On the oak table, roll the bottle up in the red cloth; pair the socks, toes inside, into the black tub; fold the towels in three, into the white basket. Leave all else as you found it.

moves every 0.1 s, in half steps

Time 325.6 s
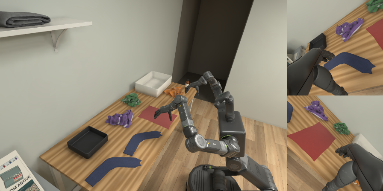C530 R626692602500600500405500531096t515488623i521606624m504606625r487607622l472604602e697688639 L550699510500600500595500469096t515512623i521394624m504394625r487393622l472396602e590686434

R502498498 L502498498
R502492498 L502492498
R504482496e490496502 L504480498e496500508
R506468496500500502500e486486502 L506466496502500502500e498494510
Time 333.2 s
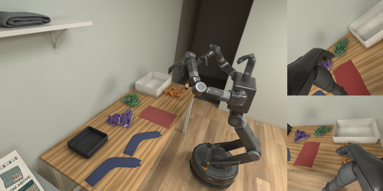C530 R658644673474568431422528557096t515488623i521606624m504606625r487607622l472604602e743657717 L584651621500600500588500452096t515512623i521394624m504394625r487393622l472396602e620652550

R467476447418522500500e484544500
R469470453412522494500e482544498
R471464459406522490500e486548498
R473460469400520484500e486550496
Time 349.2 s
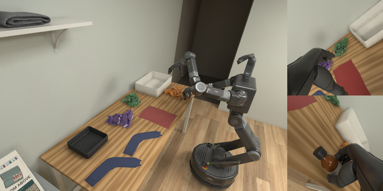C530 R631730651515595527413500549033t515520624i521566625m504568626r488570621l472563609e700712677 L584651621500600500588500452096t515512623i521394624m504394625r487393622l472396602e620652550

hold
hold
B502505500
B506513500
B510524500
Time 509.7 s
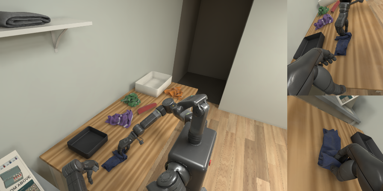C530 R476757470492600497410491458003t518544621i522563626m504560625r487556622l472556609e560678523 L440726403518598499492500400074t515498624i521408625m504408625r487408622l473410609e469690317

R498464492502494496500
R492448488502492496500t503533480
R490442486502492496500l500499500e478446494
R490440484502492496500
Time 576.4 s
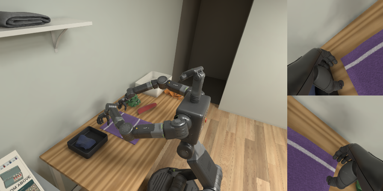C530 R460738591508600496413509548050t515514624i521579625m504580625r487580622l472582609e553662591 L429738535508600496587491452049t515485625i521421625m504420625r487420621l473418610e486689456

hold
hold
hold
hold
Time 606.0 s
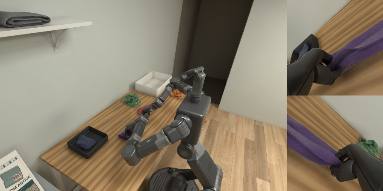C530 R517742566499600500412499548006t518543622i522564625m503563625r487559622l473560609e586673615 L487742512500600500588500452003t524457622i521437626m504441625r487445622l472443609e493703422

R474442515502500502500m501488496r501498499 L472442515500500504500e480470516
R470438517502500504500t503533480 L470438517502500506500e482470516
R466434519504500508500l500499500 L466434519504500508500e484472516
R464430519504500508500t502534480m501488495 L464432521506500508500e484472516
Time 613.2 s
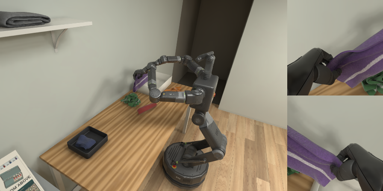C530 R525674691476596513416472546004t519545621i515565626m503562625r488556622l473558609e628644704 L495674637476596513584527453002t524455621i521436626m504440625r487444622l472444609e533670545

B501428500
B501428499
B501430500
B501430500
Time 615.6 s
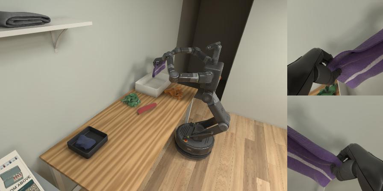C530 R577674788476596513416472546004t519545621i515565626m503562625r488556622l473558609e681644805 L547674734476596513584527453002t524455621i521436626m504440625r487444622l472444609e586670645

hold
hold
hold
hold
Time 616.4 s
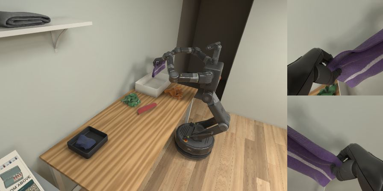C530 R577674788476596513416472546004t519545621i515565626m503562625r488556622l473558609e681644805 L547674734476596513584527453002t524455621i521436626m504440625r487444622l472444609e586670645

hold
hold
hold
hold
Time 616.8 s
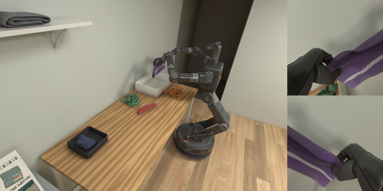C530 R577674788476596513416472546004t519545621i515565626m503562625r488556622l473558609e681644805 L547674734476596513584527453002t524455621i521436626m504440625r487444622l472444609e586670645

hold
hold
hold
hold
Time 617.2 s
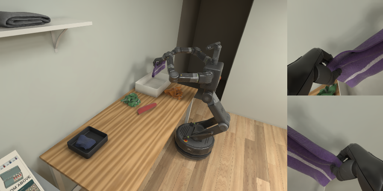C530 R577674788476596513416472546004t519545621i515565626m503562625r488556622l473558609e681644805 L547674734476596513584527453002t524455621i521436626m504440625r487444622l472444609e586670645

hold
hold
hold
hold
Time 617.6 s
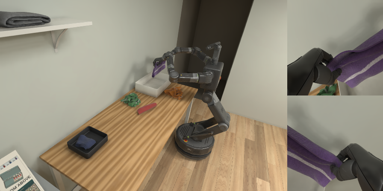C530 R577674788476596513416472546004t519545621i515565626m503562625r488556622l473558609e681644805 L547674734476596513584527453002t524455621i521436626m504440625r487444622l472444609e586670645

hold
hold
hold
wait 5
R486504504502500502500 L486504504502500502500
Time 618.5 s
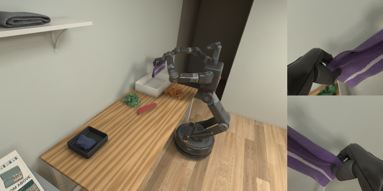C530 R577674788476596513416472546004t519545621i515565626m503562625r488556622l473558609e681644805 L547674734476596514584527453002t524455621i521436626m504440625r487444622l472444609e586670645

R470510509502500504500 L470510509502500504500
R452518515502500506500 L452520515502500506500
R442522519504502508500 L444522519504500508500
R436526521504502508500 L436526521504500510500
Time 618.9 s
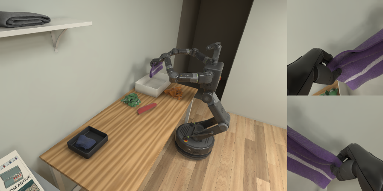C530 R569677791473595515417469546004t519545621i515565626m503562625r488556622l473558609e676647803 L539678737473595515583531454002t524455621i521436626m504440625r487444622l472444609e586672647

R434526521504500510500 L432526522506500510500
R434528521504500510500e455522471 L432528522506500510500
R436530521506500510500 L436530519506498510500
R442530519506500510500 L444532517504498510500
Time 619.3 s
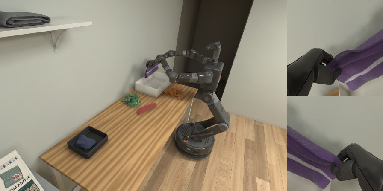C530 R554684796467593518419463545003t519545621i515565626m503562625r488556622l473558609e668651798 L524684742467593518581537455002t524455621i521436626m504440625r487444622l472444609e587674651

R450534517506500510500 L450534517504500510500
R458536515504502508500 L458536515504500508500
R466540513504502508500 L466538513506500508500
R470544509504500508500 L470544509506500508500
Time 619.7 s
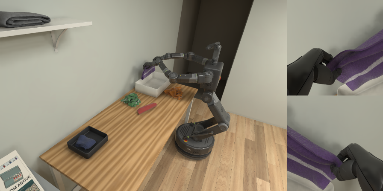C530 R546692799463591521421458544003t519545621i515565626m503562625r488556622l473558609e662657793 L516692745463591521579542456002t524455621i521436627m504440626r487444622l472444609e588677655

R470548511504500508500 L470548509504500510500e506520514
R472552509504500508500 L472552509504500508500e506518518
R474554511504500508500 L474554509504498508500
R478554508504500508500 L478554508504500506500
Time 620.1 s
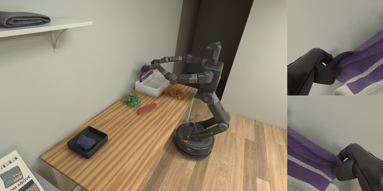C530 R540702801459588523423453542003t519546621i515565626m503562625r488556622l473558609e658664789 L509702747459588523577547457002t524455621i521436627m504440626r487444622l472444609e590681658

R482554506504502508500 L484554506504500506500
R488550504 L488550502502500506500
R494548500e488526478 L494548502
R500542500t502531481 L500542500
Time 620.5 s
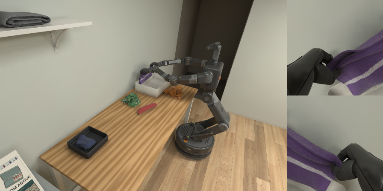C530 R537713802457587524424450542003t519546621i515565626m503562625r488556622l473558609e656671785 L507712748457587524576550458002t524454621i521436627m504440626r487444622l472444609e592686660

R506538498 L504538498
R510534494498500500500 L510534494500498500500
R514532494498500498500 L514532494500498498500
R518534492498500496500m501487494 L516534492498500496500
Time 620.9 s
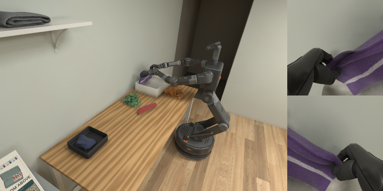C530 R538720801457587523424451543003t519546621i515566626m503562625r488556622l473558609e656674785 L508720747457587523576549458002t524454621i521436627m504440626r487444622l472444609e593690660

R520534492498500496500 L518534490498500496500
R522534488498500494500 L522534488498500494500
R528536485496500492500 L528534485496500492500e500512482
R534534481496500490500 L534534483496500490500
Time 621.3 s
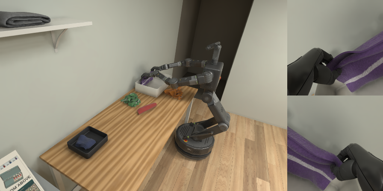C530 R542726799460589522422455543003t519546621i515565626m503562625r488556622l473558609e658677787 L512726745460589522578545457002t524455621i521436627m504440626r487444622l472444609e593694657

R540536481494500490500 L540536479494500488500
R543536477492500488500e514502518 L543538477494500488500
R545538477492502486500 L543534475492500488500
R543536477494502486500t503532480 L543536475492500486500
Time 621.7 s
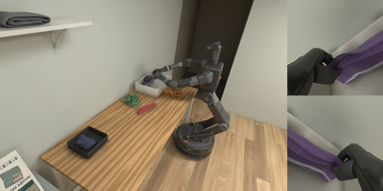C530 R550735794469593517418464546003t519545621i515565626m503562625r488556622l473558609e661678791 L520735740468593517582536455002t524455621i521436627m504440626r487444622l472444609e593697651

R541534477494500488500 L541534477494500488500
R540532479494500490500 L540534479496500488500
R540532481494500490500 L538532481496500490500
R536532479494500490500 L536532481494500490500
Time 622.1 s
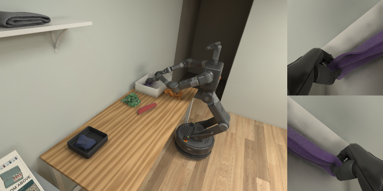C530 R558742790475596513416472547004t519545621i515565626m503561625r488556622l473558609e664680793 L528742736475596514584528454002t524455622i521436626m504440625r487444622l472444609e594700646

R538534481496500490500 L538532481494500490500
R536532481496500490500l500499500e508506506 L536532479496500490500
R536530481496500492500e510504508 L536532479496500492500
R532526483496500492500 L534528483496500492500
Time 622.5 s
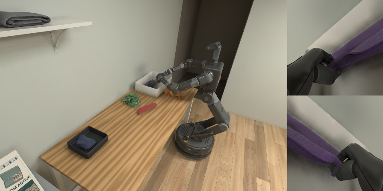C530 R565748787480597511415478547004t519545622i515565626m503561625r488556622l473557609e666681795 L535748732481598511585522453002t524456622i521436626m504440625r487444622l472444609e595703642

R530526483496500492500 L530526485496500492500i498529488
R526522485496500494500 L524520485496500494500
R522518488496500494500 L522518488496500494500e502502490
R514510494 Lt498466479e500498494
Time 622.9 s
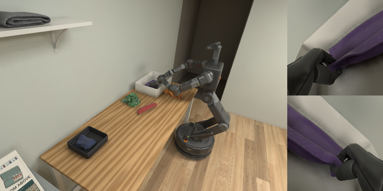C530 R569753784484598508414482547004t519544622i515564626m503561625r488556622l473557609e668683796 L539753730485598508586517452002t524456622i522437626m504441625r487444622l472444609e596705640

L508502498
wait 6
R502496500
hold
hold
hold
R506502498 L504502498
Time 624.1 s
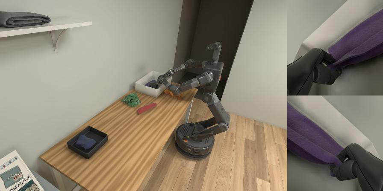C530 R569753784485599508414483547004t519544622i515564626m503561625r488556622l473557609e668683796 L539753730485599508586517452002t524456622i522437626m504441625r487444622l472444609e596705640

R508506496 L508506496
R510508494 L510508494
R510508496 L510508494
hold
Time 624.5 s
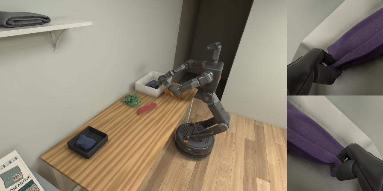C530 R571754783485598508414483547004t519544622i515564626m503561625r488556622l473557609e669684797 L541755729485599508586517452002t524456622i522437626m504441625r487444622l472444609e597706639

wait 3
R502498498
Rt501528484i505476491m501490496 Lt497468482i498527489
Rt500521490i505480494m501492497 Lt494483492i498518494m500507497r500500499l500498500
Rt499518491i503482494m501493497l500501500 Lt492504501i500506498m500500499r500495499l500493500
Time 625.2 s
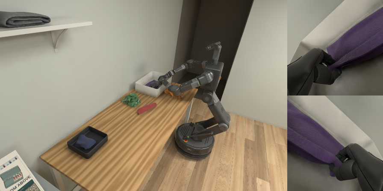C530 R571755783485599508414483547004t522544622i520564626m503561625r488556622l473557609e669684797 L541755729485599508586517452002t523456622i518436626m503441625r488445622l472444609e597706638

R500498500498500498500t495507497i501488496m501496498r500502500l500503500 L500498500498500498500t492512502i503502499m501497500r500493500
R500496500498500496500t494492501i501497498m501501499r500507500l500507500 L500498500498500496500t490513502m501496500r500492500l500493500
R500496500498500496500t493485502i502501499m500504500r500509500l499510500 L502496502498500496500t490512500i501498499m501494500r500493500l500493500
R502496500498500496500t492487502i501500500l500507500 L502496500498500494500t493507499i501498499r500496500l500495500
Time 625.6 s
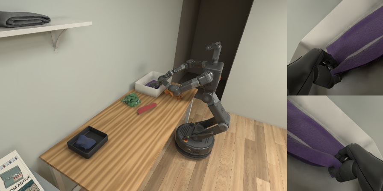C530 R571755783487599507413485548013t519535624i521564625m504563625r488562622l472563609e668684796 L541755729487599507586515452019t515471625i521437626m504437625r487436622l472435609e596706639

R502496500498500494500t494485501i501506500m500508501r500508500l500508500 L502494500498500494500t496509499i501493499m500492500r500494500l500493500
R500494500496500494500t496490500i500504500m500506501r500504500l500504500 L500494500498500494500t500504500i501495500r500497500l500496500
R500492500496500494500t500492500i500509500m501510501r500507500l500508500 L500494502496500494500t503504500i500491499m499490500r500493500l500493500
R500492500496500494500t501500500i500503500m500505500r500502500l500503500 L500492502496500494500i500492500m499494501r500494500l500494500
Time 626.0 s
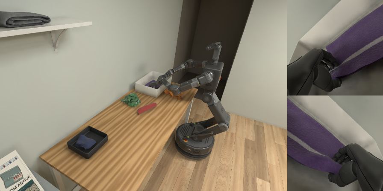C530 R571754783490599505413489548034t513521624i521569625m504570626r488569622l472571609e668683796 L541754729491599505587510452034t512479624i522430625m504429625r487431622l472429609e596704640

R500492500498500494500t502496500i500507500m500509500r500507500l500507500 L502492500496500494500t502504500i500489499m500494500r500492500l500493500
R500488500498500494500t501498500i500503500m500503500r500504500l500504500 L502486500498500494500t501504500i499494500l500495500
R500478500498500494500t501494500i500506500m500504500r500507500l500506500 L500476500498500494500t501505500i499498501m500497500r500496500l500496500
R498462500496500494500t500497500i500503500m500501500r500503499 L498460502496500494500t501505500i499499501m500497500r500496500l500496500
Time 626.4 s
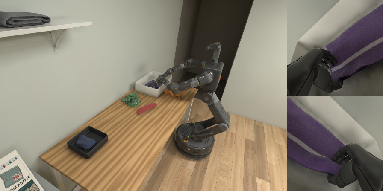C530 R571752783495600503413494548043t515518625i521575625m504577626r488576622l472578610e667681796 L541752729495600503587506452046t515483624i521421624m504423625r487423622l472421609e595703642

R498448502496500494500t500496500i500504500m500503500r500504499l500504500e494466502 L496448502496500494500
R498442504496500494500t500497500i500503500m500503500r500503500l500503500 L496442502496500494500t500504500i500498500m500497500r500496500l500496500
R498446504498500494500t500496500i500504500m500503500r500504500l500504500 L496446502498500494500t500502500
R498460500498500494500 L498460502498500496500m500498500
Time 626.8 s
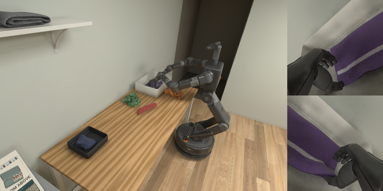C530 R570744784498600501412498548050t515515625i521579625m504580626r488580622l472582610e666675796 L540744729498600501587502452052t515487624i521420625m504420625r487419622l472417609e593698644

hold
L502492500
R502498500
hold
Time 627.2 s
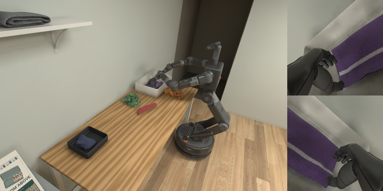C530 R570740784500600500412500548054t515512625i521582625m504581626r488582621l472584610e665674796 L540740730500600500587500452053t515487624i521419625m504419625r487418622l472416609e592697644

hold
hold
R506480500500502500500t500501500i500499500r500499500l500499500 L504482498500502500500m500501500r500501500l500501500
R512462500500504500500t501502500m500499500 L506466496t500499500m500500501r500502500
R516442500500504502500i500498500l500498500 L510446496500504500500i500501500m500501500l500501500e490474492
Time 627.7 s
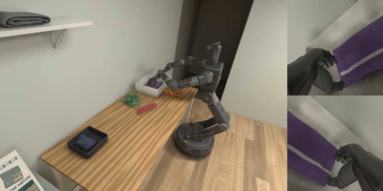C530 R571736784500600500413500550053t515514625i521581625m504581626r488581621l472583610e666672797 L540737729500600500587500451053t515487624i521419625m504419626r487419622l472417609e592696644

R520436500500506500500i500498500m500498500r500498500 L512438496500506500500t500498500i500502500m500502500l500502500e488470492
R522430500500506500500t500505500i500498500 L514432496500508500500t500494500i500503500
R524434497500508500500t499500500i500499500l500499500e512462512 L514434496500508500500t500498500i500502500m500502500r500501500
R528446499500508500500t500505500i500497500m500498500r500499500 L514444494500508500500t500493500i500503500m500502500
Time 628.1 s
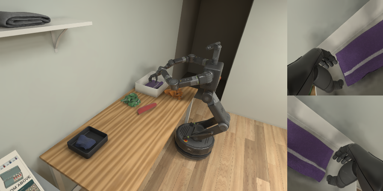C530 R575724784499600500415499553048t515516625i521579626m504579626r488579621l472582610e669666800 L542725729500600500585500447047t515483624i521422625m504421625r487420622l472419609e590690642

R530460497500508500500t500499500i500499500m500499500l500499500 L516454494500508500500t500501500i500500501m500501500r500501500l500501500
R538480495500510500500 L522470494500510500500r500501500
R548492491500512500500t500499500r500499500l500499500 L526478491500512500500r500501500
R564500487500514498500 L532484489500516500500i500500499
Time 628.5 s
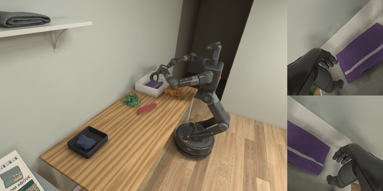C530 R582720783499600500419499559047t515516625i521578626m504578626r488579621l472581610e673663803 L546719727500600500581500441047t515484624i521422626m504422625r487421622l472420609e589688639

R576500482500518498500i500499500m500499500e530494521 L536486487500518500500i500501499m500501500r500501500
R586500478500520500500e532492521 L542486485500520500500
R593500476500520500500t500501500r500499500l501499500e534494521 L544488483500520500500m500501500r500501500l501501500
R595500474498520500500e536498521 L546490485500520500500t500495500i500502500m500501500
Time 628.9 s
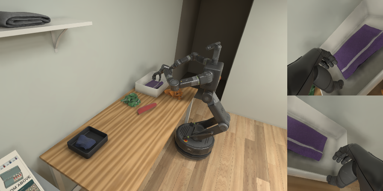C530 R598720778499600500428499569046t515516625i521577626m504577626r488578621l472580610e680662807 L554717724499600500572501431046t515484624i521423625m504423625r487422622l472420609e589688633

R597502474498522498500e534500519 L546492485500520498500t500499500i500501500r500501500
R593502476500520498500e526500513 L544490485500520500500t500495500i500502500m500502500
R585502476500518498500t500501500i500499500m500499500r500499500l500499500e522502512 L540490485500520500500t500501500i501500500m500501500l500501500
R574502480500516498500e518502510 L534494487500516500500
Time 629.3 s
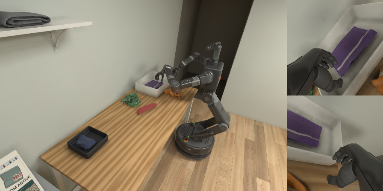C530 R615721774499600500437499578045t515517625i521577626m504577626r488577622l473579610e686662811 L562716722499600500562500422042t515481624i521424625m504424625r488423622l473421609e590689628

R560500483500514498500 L528494491500514498500m500499500
R536502489 L518496494
R516500496 Li499500500
hold
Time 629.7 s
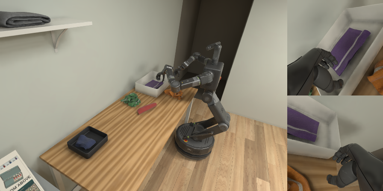C530 R621721772500600500441500581044t515518625i521576626m504576626r488577622l473579610e688662811 L564715721500600500559500419044t515483624i521424625m504424625r488423622l473421609e590688626

hold
L502498500
B496500500
B484500500
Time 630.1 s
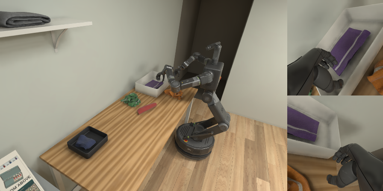C530 R622722772500600500441500581044t515518625i521576626m504576626r488577622l473579610e688662811 L565716721501600500559500419044t515483624i521424625m504423625r488423622l473421609e591688626

B467500500
B454499500
B447499500
L508494498500500502500 B449499500
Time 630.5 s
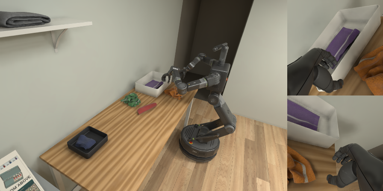C530 R640721762500600500441499581044t515518625i521576626m504576626r488577622l473579610e703662803 L583715711500600500559500419044t515483624i521424625m504423625r488423622l473421609e606688617

B458500500
B473500500
hold
hold
